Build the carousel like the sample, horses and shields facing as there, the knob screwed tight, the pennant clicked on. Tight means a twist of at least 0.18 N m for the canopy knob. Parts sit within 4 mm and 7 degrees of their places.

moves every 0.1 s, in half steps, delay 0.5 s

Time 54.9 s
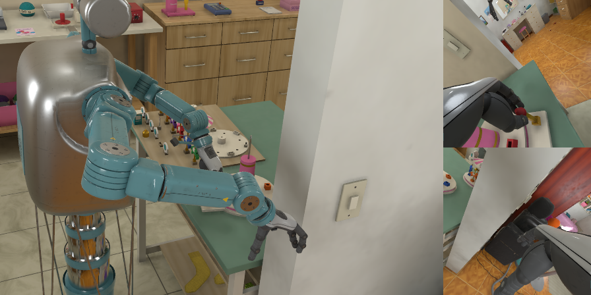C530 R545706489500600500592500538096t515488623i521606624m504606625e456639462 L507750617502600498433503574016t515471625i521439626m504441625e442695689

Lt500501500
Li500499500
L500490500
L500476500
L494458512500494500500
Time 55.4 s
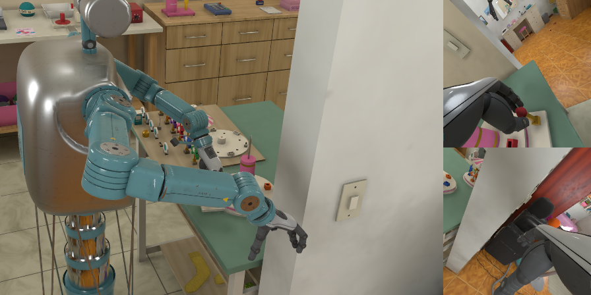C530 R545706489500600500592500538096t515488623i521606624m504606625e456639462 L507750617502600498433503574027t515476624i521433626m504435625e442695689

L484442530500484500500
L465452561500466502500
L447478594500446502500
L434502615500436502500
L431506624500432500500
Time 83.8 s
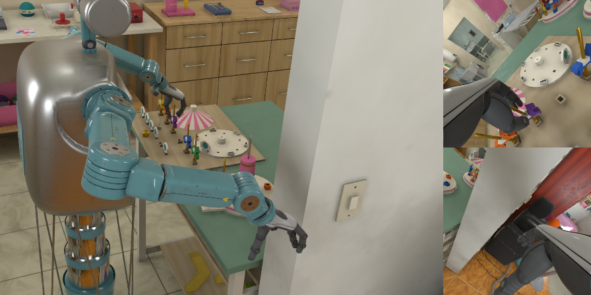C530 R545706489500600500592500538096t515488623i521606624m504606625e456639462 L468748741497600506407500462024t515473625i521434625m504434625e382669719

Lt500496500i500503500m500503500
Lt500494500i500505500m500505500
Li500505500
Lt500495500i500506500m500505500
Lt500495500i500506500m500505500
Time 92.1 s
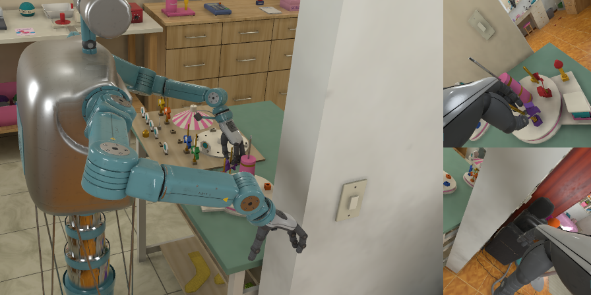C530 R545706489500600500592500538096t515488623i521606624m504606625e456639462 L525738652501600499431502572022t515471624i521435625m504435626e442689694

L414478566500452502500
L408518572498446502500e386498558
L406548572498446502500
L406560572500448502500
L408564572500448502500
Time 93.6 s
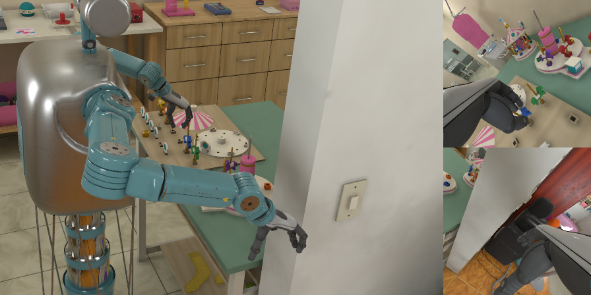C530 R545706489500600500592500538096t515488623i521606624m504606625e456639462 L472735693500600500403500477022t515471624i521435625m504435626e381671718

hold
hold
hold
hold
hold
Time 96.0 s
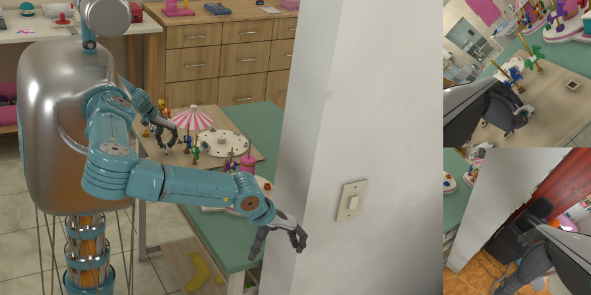C530 R545706489500600500592500538096t515488623i521606624m504606625e456639462 L464760700500600500408500462014t515468624i521438625m504440626e380679715

Lt500498499i500502500m501503499
Lt500492497i500503498m501504498
Lt501485495i499505497m500505498
Lt501483494i499507496m500506497
L500492500i499508497
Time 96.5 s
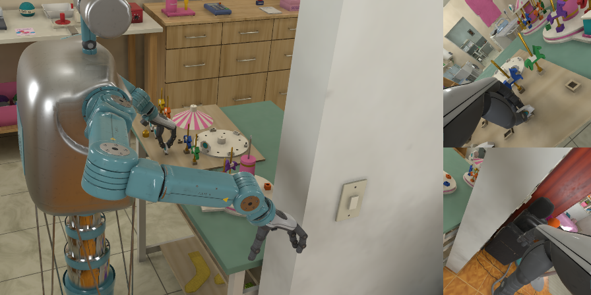C530 R545706489500600500592500538096t515488623i521606624m504606625e456639462 L464760700500600500408500462004t515464625i521445626m503447626e380679715

L500480500t501486495
L502454502
L504426501
L513406511500506500500
L528400526500516500500
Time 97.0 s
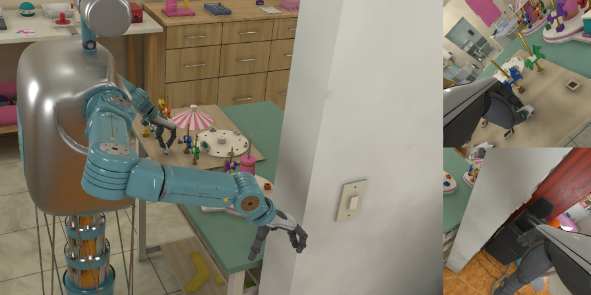C530 R545706489500600500592500538096t515488623i521606624m504606625e456639462 L464760700500600500408500462001t515463624i521446625m504447626e380679715

L550426550500528500500
L572474572500540500500
L584518584500546500500
L587546585500546500500
L581556576500542498500
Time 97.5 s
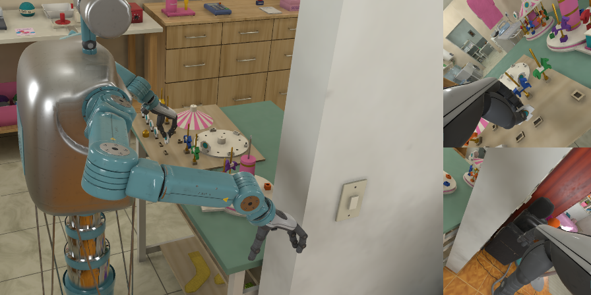C530 R545706489500600500592500538096t515488623i521606624m504606625e456639462 L466743701500600500407500464001t515462624i521446625m504447626e379668719

L568560567502538498500
L550554548502528500500
L524546523502516500500
L506532507
L496518501
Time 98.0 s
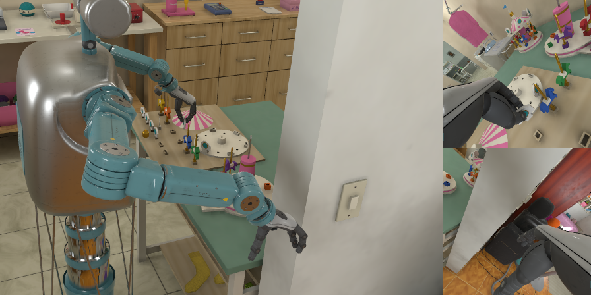C530 R545706489500600500592500538096t515488623i521606624m504606625e456639462 L485743720500600499400500499001t515462624i521446625m504447626e394677718

hold
hold
hold
hold
hold
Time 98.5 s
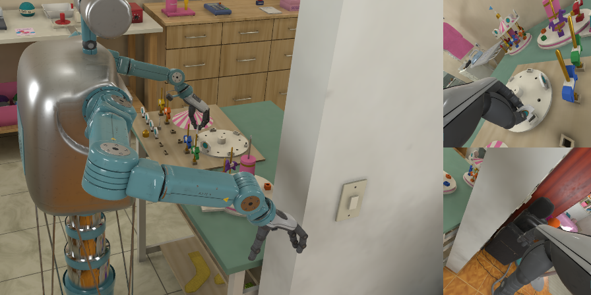C530 R545706489500600500592500538096t515488623i521606624m504606625e456639462 L494754728501600499401501516001t515462624i521446625m504447626e405685714

L500500500502504498500
L500500498503508495500
L500502498503510495500
L500504498502508498500
L500508500500506498500
L500510500
L500510500500500500500
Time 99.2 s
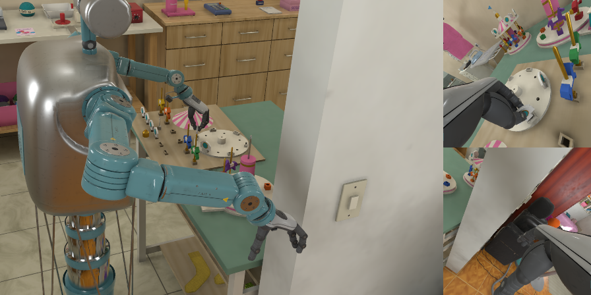C530 R545706489500600500592500538096t515488623i521606624m504606625e456639462 L494754728502600501402502518001t515462624i521446625m504447626e405685714

L500510500
L500510500
L500510500
L500510500
L500510500
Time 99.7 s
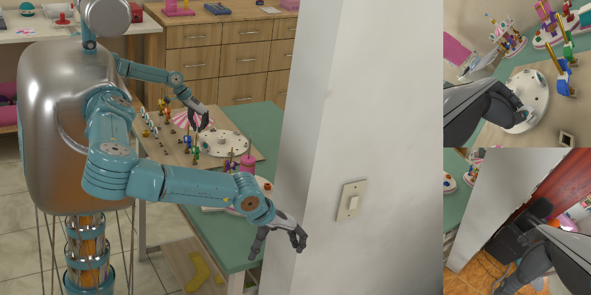C530 R545706489500600500592500538096t515488623i521606624m504606625e456639462 L494755728504600501403504523001t515462624i521446625m504447626e405686714

hold
hold
L500500500
hold
hold
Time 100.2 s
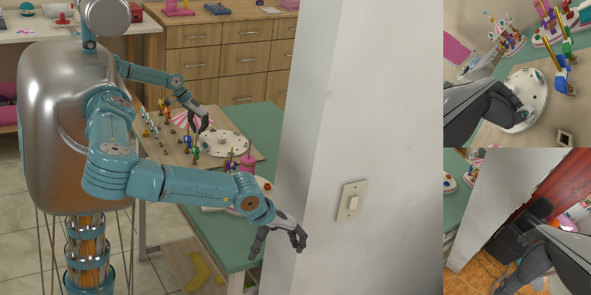C530 R545706489500600500592500538096t515488623i521606624m504606625e456639462 L494758728504600501403504522001t515462624i521446625m504447626e406687713

hold
Lt502487496i500509496
hold
Rt500505501i500495501m500494500 Lt501493498i500505498m500503498
Rt500511501i500489501m500489500 Lt499500500i499500500m500499500
Rt500511501i500488501m500488500 Lt500501500i499499500
Rt500513500i500488500m500488500 L498502500t500501500i499498500m500498500
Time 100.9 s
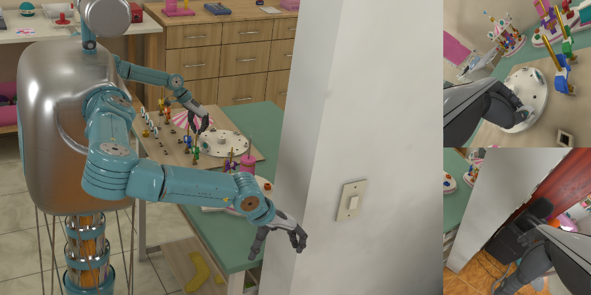C530 R545706489500600500592500538096t515488623i521606624m504606625e456639462 L494758728504600501403503522001t515462624i521446625m504447626e406687713

Rt500512500i500489500m500488500 Lt500502500i500498500m500498500
Rt500512500i500489500m500488500 L500500500t500502499i500497500m500497500
Rt500513500i500489500m500488500 Lt500507500i500493500m500491500
Rt500512500i500489500m500488500 Lt500505500
Rt500510500i500488500m500488500 Lt500503500
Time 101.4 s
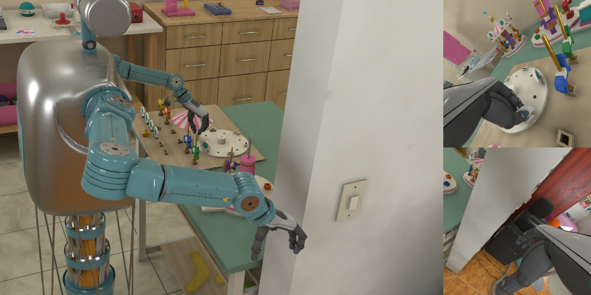C530 R545706489500600500592500538081t515499624i521594626m504595625e456639462 L494758728504600501403503523004t515464624i521445625m504446626e406687713

Rt500509500i500488500m500488500
Rt500509500i500494500m500495500
Rt500503500i500495500m500495500
Rt500503500 Lm500501499
Ri500497499
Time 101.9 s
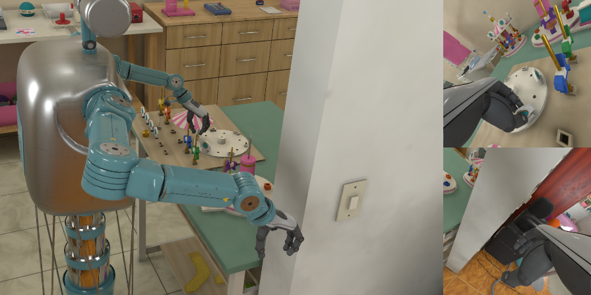C530 R545706489500600500592500538045t515517624i521577626m504577625e456639462 L494758728504600501403503522018t515470624i521438625m504437626e406687713

Rt501508498i500494498m500497499
Rt500502500i500499500m500499500
R500492500500496500500i500502501 L500494500
R498478502498490502500i500503501m500501500 L500482500
R494462518497476503500 L503460493
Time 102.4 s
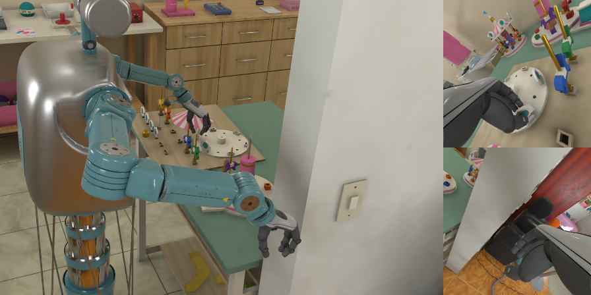C530 R545706489500600500592500538028t515525625i521567626m504567625e456639462 L494758728504600501403503523018t515470624i521437625m504436626e406687713

R484448547493458506500 L506438482
R473452580489444507500 L516420464
R461470611489438507500 L526410441
R457488627489440507500 L534406425
R454498633491442506500 L535406418
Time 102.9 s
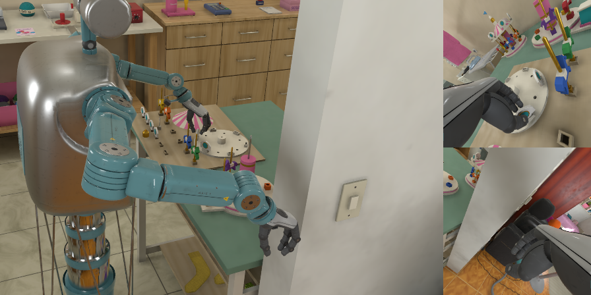C530 R545704489500600500591501541024t515527624i521566626m504566625e456639462 L494756728504600501403503523018t515470624i521437625m504437625e405686713

R456504633493448504500 L534412423
R460512634497456503500 L530422432
R464520633501464504500 L523438448
R468528632503470503500 L515458466
R470534630505476503500 L508478482
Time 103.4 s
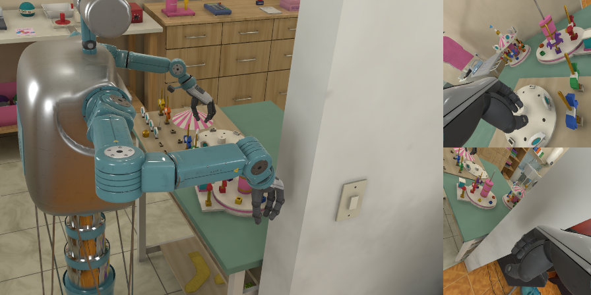C530 R536695514497599489559511580024t515527625i521566625m504566625e465643464 L499734715504600502403503523018t515470624i521437625m504437625e404678717

R474538631507482505500e583550561
R476542628510486506500e579546570
R477546628512488506500e570552574
R480546619512490506500e560554577
R481544609512492506500e548550575 L500500500
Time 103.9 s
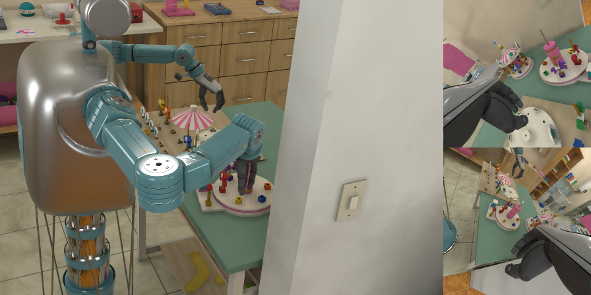C530 R527699548499599486527514595024t515527625i521566625m504566625e486654473 L505718701504600502403503522018t515470624i521437625m504437625e410676717

R486534585509494504500
R490522558
R494512530504498501500
R499506513
R498502502
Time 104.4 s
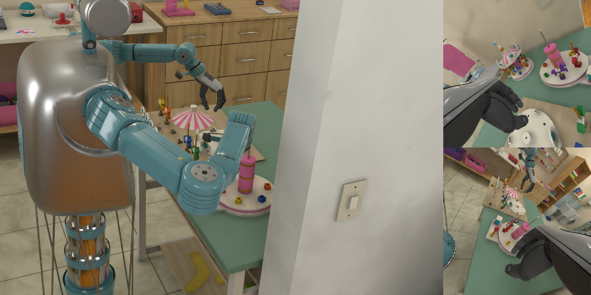C530 R521711581495600494515507599024t515527625i521566625m504566625e503667493 L506717700504600501403503522018t515470624i521437625m504437625e410676717

hold
hold
hold
B502505503
B504513509
